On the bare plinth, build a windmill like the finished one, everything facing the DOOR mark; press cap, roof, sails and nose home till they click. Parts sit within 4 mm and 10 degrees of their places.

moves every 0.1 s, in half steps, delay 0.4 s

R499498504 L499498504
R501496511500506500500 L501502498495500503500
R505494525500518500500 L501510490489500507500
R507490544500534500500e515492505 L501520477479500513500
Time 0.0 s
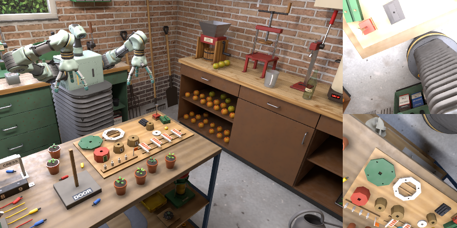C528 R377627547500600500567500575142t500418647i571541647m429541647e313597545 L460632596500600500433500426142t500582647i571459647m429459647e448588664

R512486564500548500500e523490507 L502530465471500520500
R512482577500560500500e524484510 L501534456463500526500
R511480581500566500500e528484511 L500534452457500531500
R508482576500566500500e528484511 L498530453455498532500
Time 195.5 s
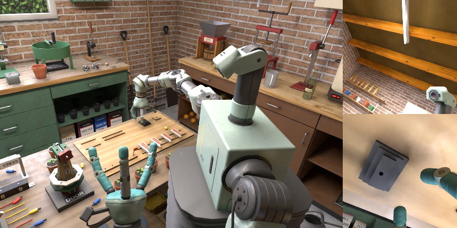C528 R463689578500600499425499434107t500390630i532518647m468519647e517608537 L478585358489418555516443419142t500582647i571459647m429459647e531683305

Rt500516503
Rt500514501
hold
hold
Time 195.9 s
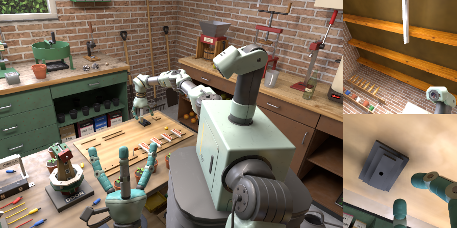C528 R463689578500600499425499434069t500418645i520511647m480512647e517608537 L478585358489418555516443419142t500582647i571459647m429459647e531683305

hold
R502508499502500501500t500499500
R502520501
R502532501
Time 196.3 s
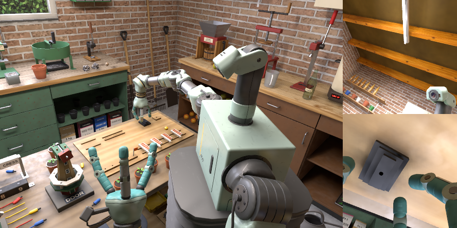C528 R463689578500600499425499434056t500435647i518510647m482511647e517608537 L478585358489418555516443419142t500582647i571459647m429459647e531683305

R504536501
R508530502
R508522502
R508510502
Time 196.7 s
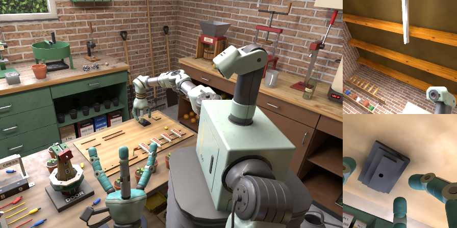C528 R463692578500600500425500433056t500434647i518510647m482511647e516610537 L478585358489418555516443419142t500582647i571459647m429459647e531683305

hold
hold
Ri500500499m500499499
Rm501498499
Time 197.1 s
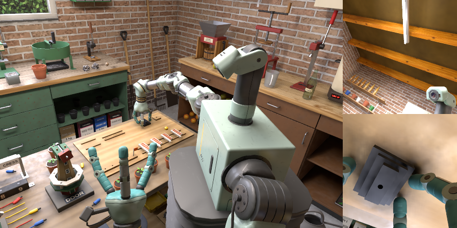C528 R464697579500600500425500434056t500434647i518510647m482511647e514612536 L478585358489418555516443419142t500582647i571459647m429459647e531683305

Rt500514500i501499499
Rt500517501
Rt500515500i501500501
Rt500517499m499500501
R501496496500500500500t500519498i500499501
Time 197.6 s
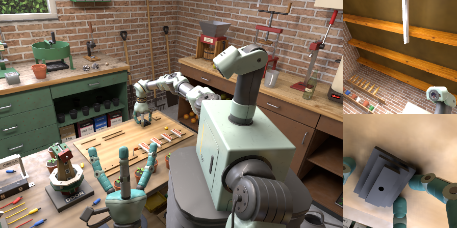C528 R464698579500600500425500434055t500434647i518511646m482510646e514612536 L478585358489418555516443419142t500582647i571459647m429459647e531683305

Rt500519498m498498501
Rt500519497i500494501m498495501
Rt500519497i499490500m498491500
Ri498489499m500490499
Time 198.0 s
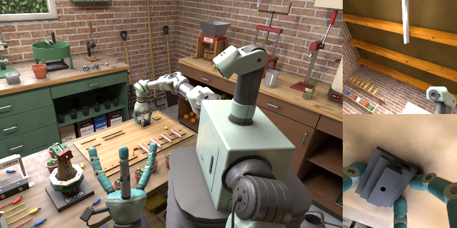C528 R464697579500600500425500434047t500449648i518513647m482512647e514612536 L478585358489418555516443419142t500582647i571459647m429459647e531683305

Ri499492499m501489497
hold
hold
R499482491
